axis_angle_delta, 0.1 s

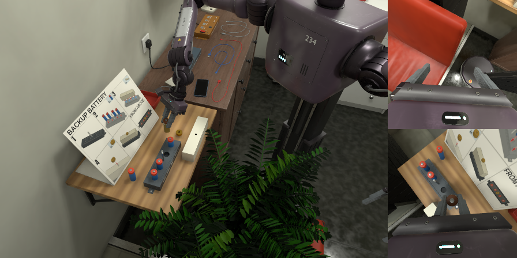R 446 -289 1031, 44 3 -90, 7 -100 0, 25. L 138 446 1060, 49 -28 -83, -47 -88 3, 110. Base. Camera 816 441 1879, -39 -55 -74, -83 56 1

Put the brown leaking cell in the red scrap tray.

right position: -1.9 -5.0 1.6; rotation: -0.02 0.01 -1.00 4.9; gripper: 0.0
left position: 0.0 0.0 0.0; rotation: 0.97 -0.21 0.09 0.1
base: 0.0 0.0 0.0
